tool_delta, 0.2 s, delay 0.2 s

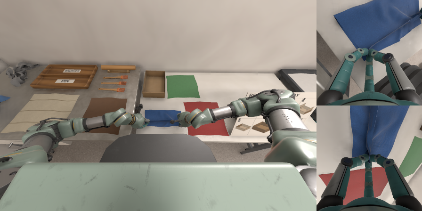R 153 665 313, -12 91 41, 34 -35 88, 0, tips 0 -9 146, 6 5 147, -8 2 147. L -78 666 292, 46 85 26, 88 -48 2, 0, tips 0 6 148, 8 -6 149, -6 -3 149. Base. Head 0 57. Camera 1495, 0 84 54, 100 0 0

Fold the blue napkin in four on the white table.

R497495502500500500504t500514493i483488488m519491487 L495499502500500500515t500483491i478514485m522512485 B500500500
